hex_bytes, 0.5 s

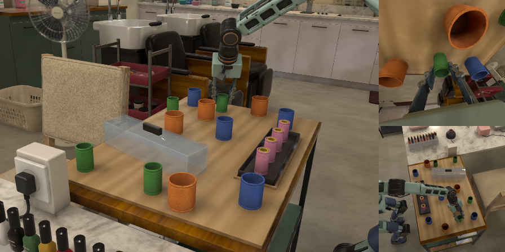R 136 384 1240, 2 89 46, -100 0 3, 40. Base. Camera 443, 2 37 93, 100 -4 0

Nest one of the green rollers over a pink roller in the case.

7F78058077FF7F77FCC7F800800800
